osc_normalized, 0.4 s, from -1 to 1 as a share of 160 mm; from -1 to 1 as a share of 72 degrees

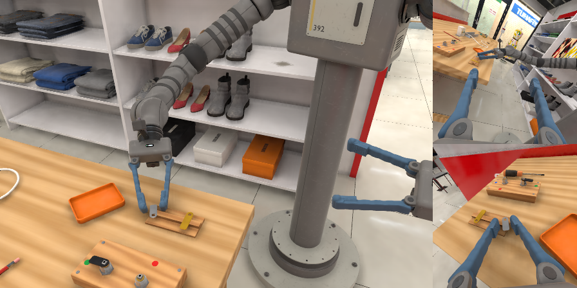R 764 -95 25, 60 67 -45, 74 -67 0, 26. L 543 234 145, 21 -98 -7, -92 -22 32, 124. Camera 1078 357 538, -64 -54 -55, -64 77 -1

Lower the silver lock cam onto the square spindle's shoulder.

[0.000, 0.000, 0.000, 0.000, 0.000, 0.000, 0.86, 0.000, 0.000, 0.000, 0.000, 0.000, 0.000, -1.00]
